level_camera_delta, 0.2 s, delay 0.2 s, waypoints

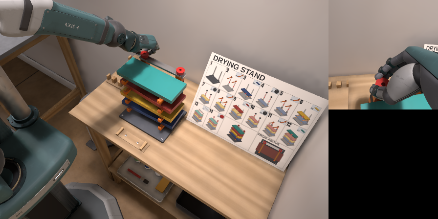R -74 616 750, -14 90 40, 93 -1 36, 17, tips 20 32 123, 24 60 125, 7 69 125. Base. Camera 874, 0 79 61, 100 -1 0

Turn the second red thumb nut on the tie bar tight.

R503501493500501501511t500493500i501508500m499506500 B500500499
